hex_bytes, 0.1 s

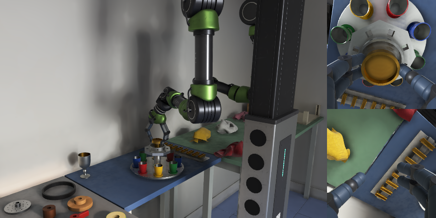R 211 408 1671, 0 100 0, -2 0 -100, 47, tips 0 -33 146, 12 31 147, -12 31 147. L -25 459 1391, 0 100 0, -90 0 44, 47, tips 0 32 144, 12 -32 146, -12 -32 146. Base. Camera 1410, 0 21 98, 100 -1 0

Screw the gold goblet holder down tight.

800800800800800800A01800800800800800800800800800800800800800800800B2880099F8968006B285D8006A4866800800800
